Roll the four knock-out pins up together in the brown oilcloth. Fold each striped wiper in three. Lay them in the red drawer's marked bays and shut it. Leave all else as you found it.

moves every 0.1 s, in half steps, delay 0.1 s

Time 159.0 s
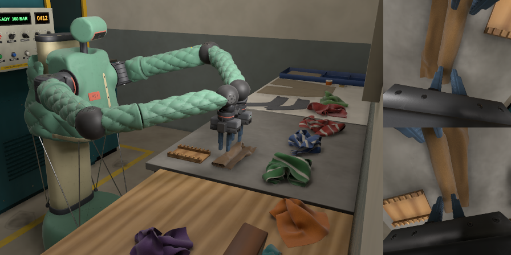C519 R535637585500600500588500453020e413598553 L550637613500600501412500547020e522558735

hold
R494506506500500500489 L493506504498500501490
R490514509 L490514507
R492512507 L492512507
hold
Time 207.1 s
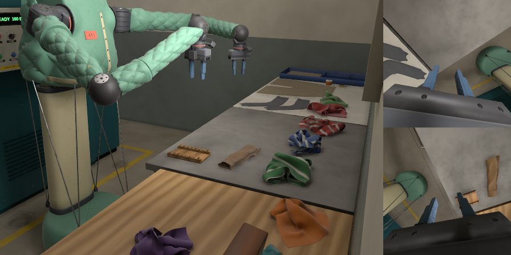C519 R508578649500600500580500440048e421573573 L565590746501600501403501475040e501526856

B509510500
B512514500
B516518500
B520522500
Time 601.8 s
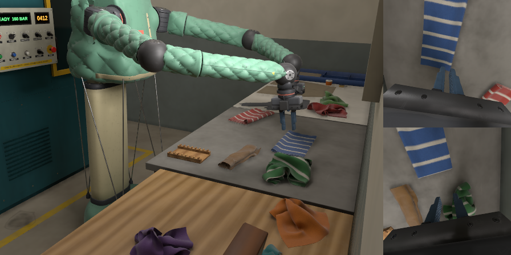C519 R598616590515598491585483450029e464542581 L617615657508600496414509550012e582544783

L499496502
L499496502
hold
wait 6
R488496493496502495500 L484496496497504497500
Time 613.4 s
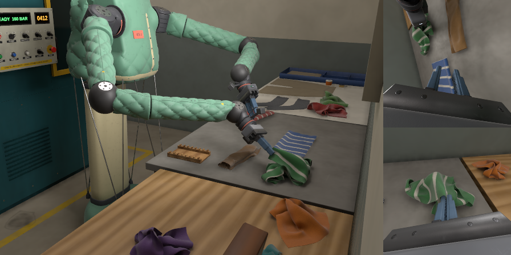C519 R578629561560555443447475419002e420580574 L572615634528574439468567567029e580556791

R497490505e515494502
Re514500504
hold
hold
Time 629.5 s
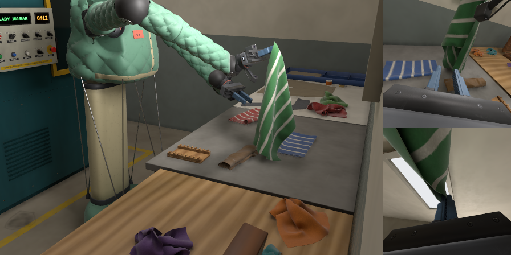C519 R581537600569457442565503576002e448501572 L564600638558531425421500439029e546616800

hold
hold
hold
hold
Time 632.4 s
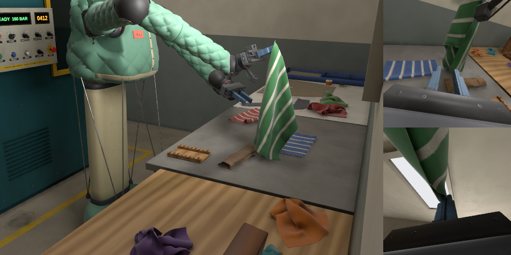C519 R581537600569457442565503576002e448501572 L564600638558531425421500439029e547616800

hold
hold
hold
hold
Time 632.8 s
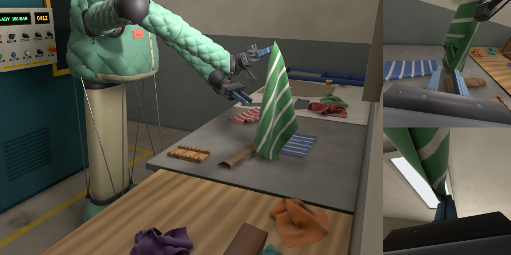C519 R581537600569457442565503576002e448501572 L564600638558531425421500439029e547616800

hold
hold
hold
hold
R499488504 L500494515500504500500
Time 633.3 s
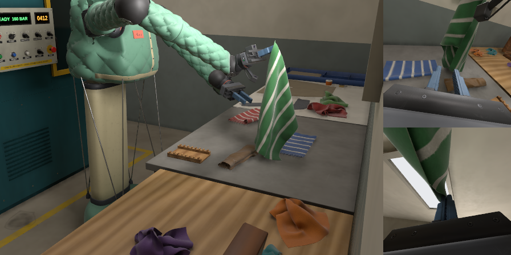C519 R581537600569457442565503576002e448501572 L564600638558531425421500439029e547616800

R498478507501500502500 L502492527502510501500
R499466511501500504500 L504488541502514501500
R499460511501500504500 L505486549502518501500
R499456509503500503500 L504486553503520503500e536448570
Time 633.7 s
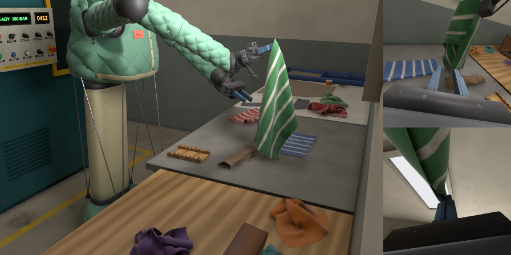C519 R581534601569458442565503576002e447499572 L565599642554532422418500443029e549613806

R499456509503500503500 L506486553505520503500e538440570
R499458509503500503500 L506486553505520503500e534438569
R499456509501500504500 L506486553504520501500e532438570
R497458509501500504500 L504486553504520501500e529434568
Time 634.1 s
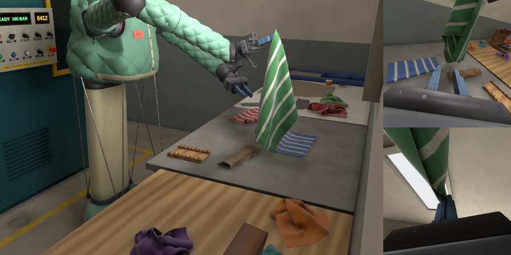C519 R581524602570461441566503575002e445494572 L566597653541536416410500457029e557599825

R497458509503500503500 L504486553505520503500
R497460511503498503500 L505486551505520503500
R496462516503498503500e507482508 L507488550505522503500
R496466520503500503500 L512488546504522501500
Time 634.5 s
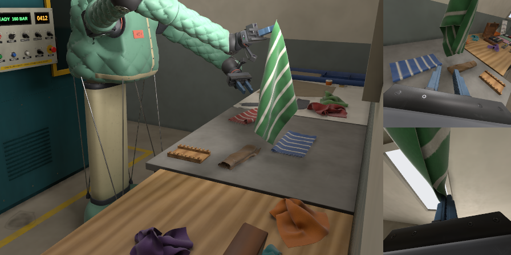C519 R581517604572464440565504576002e443489572 L567594664528539412405500470029e562585839

R496468526 L515488543504522501500
R497472537501500502500 L518490536502520501500
R495476545 L516492526502518501500
R493484550 L514494519504518501500
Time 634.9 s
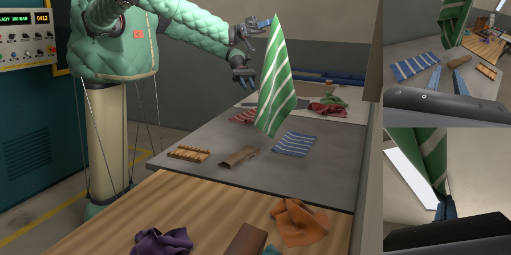C519 R581511611572466440565504576002e445486574 L571593672515541410401500483029e566569848

R491488553e535498519 L515492516504518501500
R491492553e538496522 L515494516504516501500
R491492553e538498522 L515494514502516501500e525422499
R491494553e538502522 L517494514502516499500e523418493
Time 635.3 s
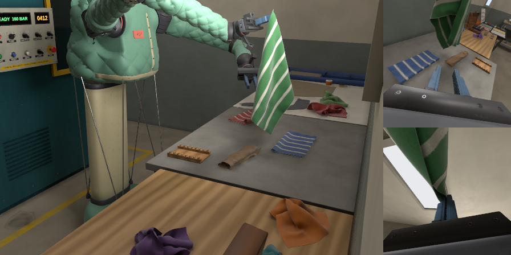C519 R580509620572466440565504576002e449484577 L574592675505543410400500494029e569558851

R492492555e540502521 L519492513502514499500e524418489
R491492553e538502522 L519494513504514499500e519434488
R491494553e539502524 L519494513504514499500e513450488
R493494552 L519494513504514501500e506482494
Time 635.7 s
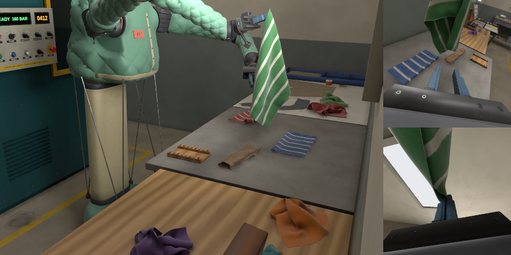C519 R579508633572466440565504576002e457482582 L580592679495544411400500506029e572539852

R493492552 L519492513504514501500e500514494
R492494555 L517494514504516499500e496536495
R491494553 L514494512502516499500e496538495
R493494540 L511494509500512500500
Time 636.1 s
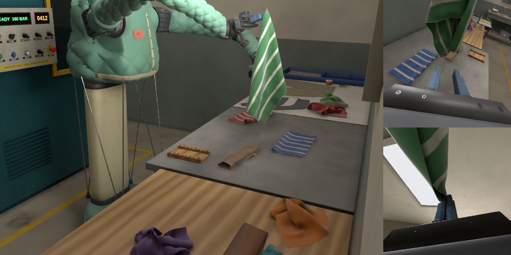C519 R578508644572466440565504576002e464481587 L585591682486547413401500516029e571542853

R494494527 L506494505500508500500
hold
L498496499
hold
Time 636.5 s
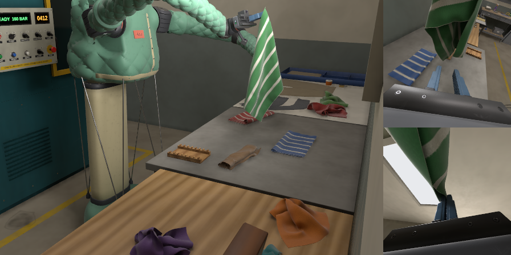C519 R578507649572466440565504576002e466481588 L586590683481546413402500521029e571544853

hold
hold
hold
R496498499 L495496497
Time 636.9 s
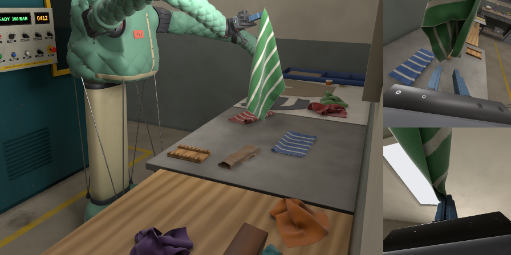C519 R578507649572466440565504576002e466481588 L586590683481547413402500521029e571544853

L494496495
hold
hold
hold
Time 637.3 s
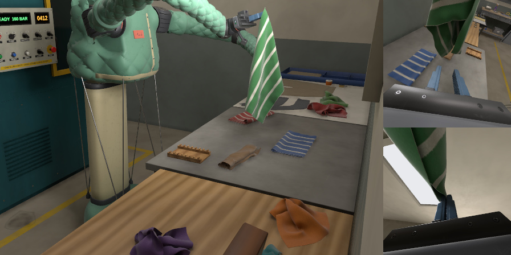C519 R578507649572466440565504576002e466481588 L586590683481547413402500521029e571544853

hold
hold
hold
hold
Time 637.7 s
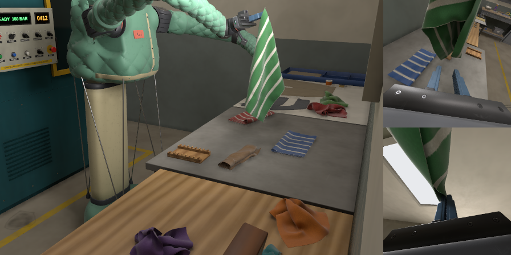C519 R578507649572466440565504576002e466481588 L586590683481546413402500521029e571544853

hold
hold
hold
hold
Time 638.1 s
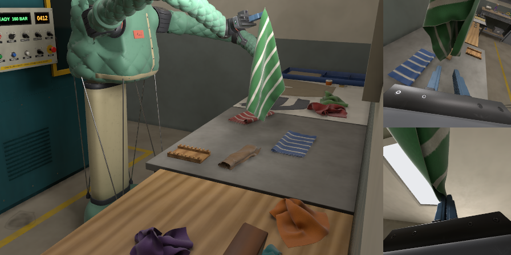C519 R578507649572466440565504576002e466481588 L586590683481547413402500521029e571544853

hold
hold
hold
hold
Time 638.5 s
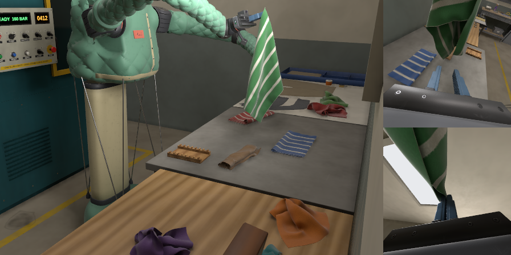C519 R578507649572466440565504576002e466481588 L586590683481547413402500521029e571544853

hold
hold
hold
hold
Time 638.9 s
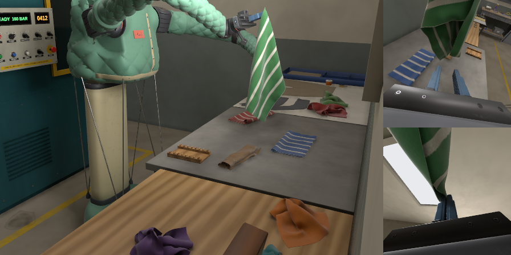C519 R578507649572466440565504576002e466481588 L586590683481547413402500521029e571544853

hold
hold
hold
hold
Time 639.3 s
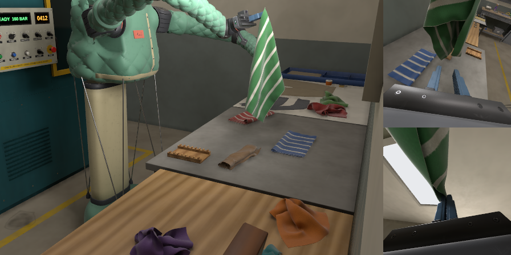C519 R578507649572466440565504576002e466481588 L586590683481547413402500521029e571544853

hold
hold
hold
hold
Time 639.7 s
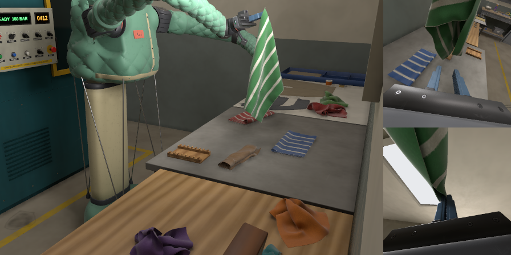C519 R578507649572466440565504576002e466481588 L586590683481547413402500521029e571544853

hold
hold
hold
hold
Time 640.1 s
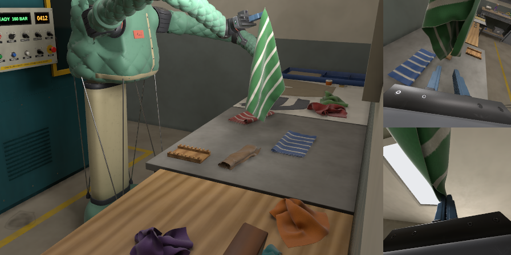C519 R578507649572466440565504576002e466481588 L586590683481547413402500521029e571544853

hold
hold
hold
hold
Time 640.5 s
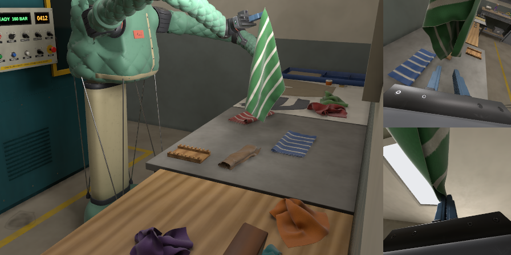C519 R578507649572466440565504576002e466481588 L586590683481547413402500521029e571544853

hold
hold
hold
hold
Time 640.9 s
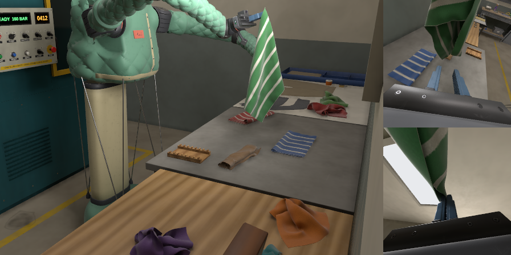C519 R578507649572466440565504576002e466481588 L586590683481547413402500521029e571544853

hold
hold
hold
hold
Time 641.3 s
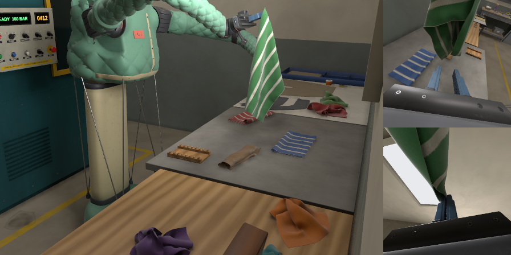C519 R578507649572466440565504576002e466481588 L586590683481547413402500521029e571544853

hold
hold
hold
L495498489500508500500
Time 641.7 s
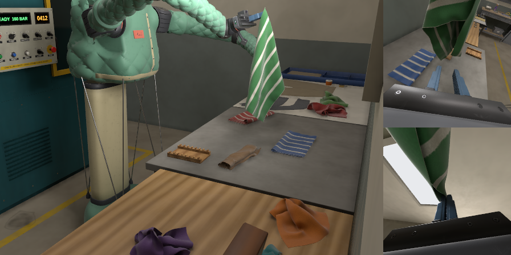C519 R578507649572466440565504576002e466481588 L586590683481547413402500521029e571544853

L493500477500518500500
L491504465498526501500
L491506457497532503500
L492504452497534503500
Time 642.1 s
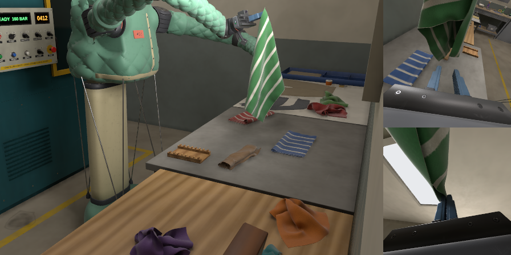C519 R578507649572466440565504576002e466481588 L585591678469546417406500534029e573552844

L490502455496534501500e518542415
R494496500 L491502457496534501500e517536411
L489504457496534501500e515534407
L486506460496530501500e511532415
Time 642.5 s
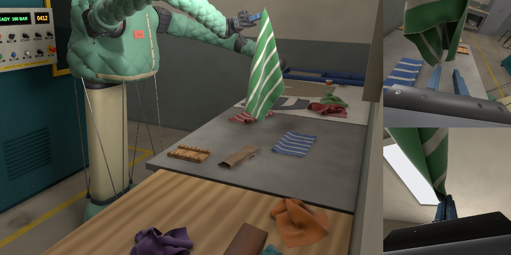C519 R578508649572466440565504576002e466481588 L584593670451543424416499554029e575557833

L482510464496524501500e507530422
L480510469497518503500e504528432
L479510471497514503500e503524441
L478510475498510501500
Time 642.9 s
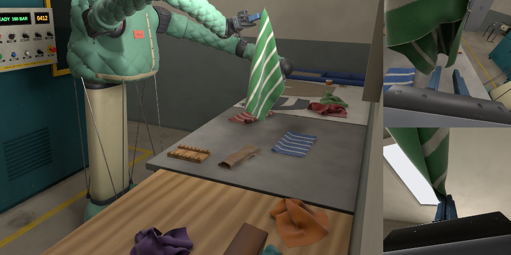C519 R578507649572466440565504576002e466481588 L581595662437540433427500568029e577562819

L479508479498506501500
L480506483
L481506485
L481506485
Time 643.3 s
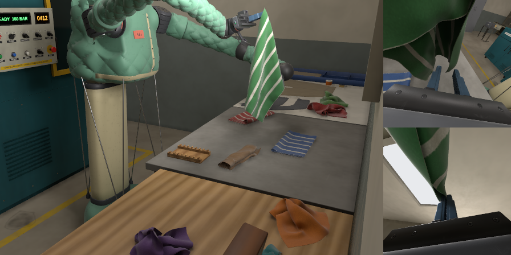C519 R578507649572466440565504576002e466481588 L577598657433539436431500572029e577565813

L481506487
L484504488
L489502491
hold
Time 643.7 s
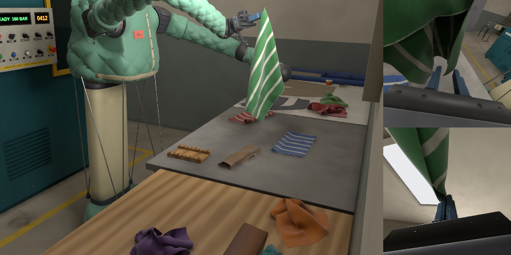C519 R578507649572466440565504576002e466481588 L575599655434539436431500572029e577566812

L496498499
hold
hold
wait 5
L495498497500510500493
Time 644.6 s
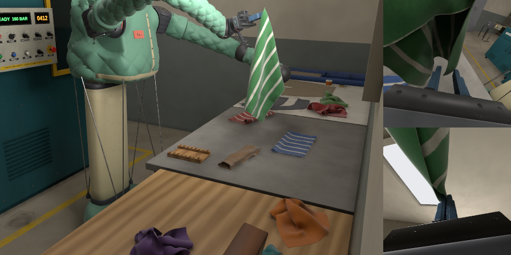C519 R578508649572466440565504576002e466481588 L574599655434539436431500572029e577567812

L492500494500518500486
L491500492502516499500e504500453
L494500495502510499500
L496496499
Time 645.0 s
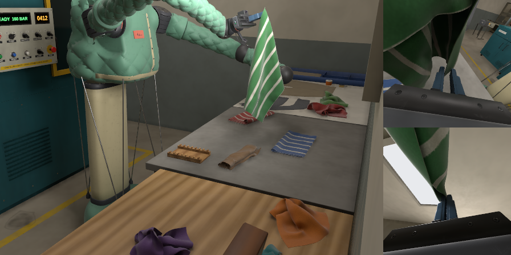C519 R578508649572466440565504576002e466481588 L573600654428539443438499578015e577566806

hold
hold
L498496499499500498493
L498498499
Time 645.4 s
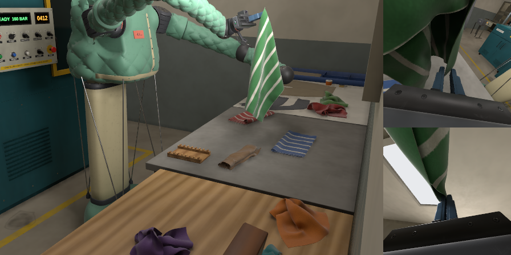C519 R578507649572466440565504576002e466481588 L573600654427539444439499579015e577566806

L498498499500500500500
hold
L496496499500500500504
L496496499500500500495
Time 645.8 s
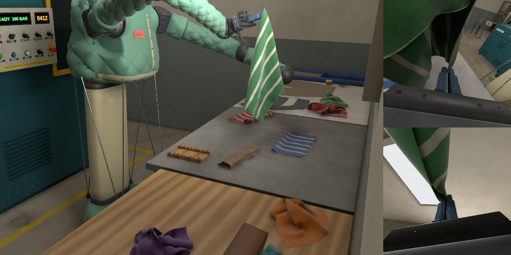C519 R578508649572466440565504576002e466481588 L573600654427539444439500579005e577566806

hold
L498498499
hold
hold
